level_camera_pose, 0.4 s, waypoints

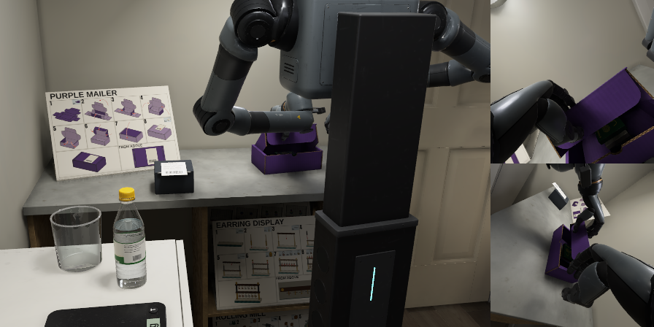R 340 478 1721, -8 96 25, -99 -9 5, 29, tips 17 24 123, 26 69 125, 6 69 124, -15 69 121. L 136 470 1711, -12 93 34, 30 36 -88, 35, tips 17 -20 124, 26 -71 124, 6 -72 124, -15 -70 121. Base. Camera 1457, 1 33 95, 100 -2 0
R585620680492596525401491505029t500500500i500500500m500500500r500500500 L534617678488593534530536412035t500500500i500500500m500500500r500500500 B500500500

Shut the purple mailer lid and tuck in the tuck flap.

R589617686503600504403502524026t500503500i500497499m500499500 L535625675480580556525560424020t501495499i500502500m500500499
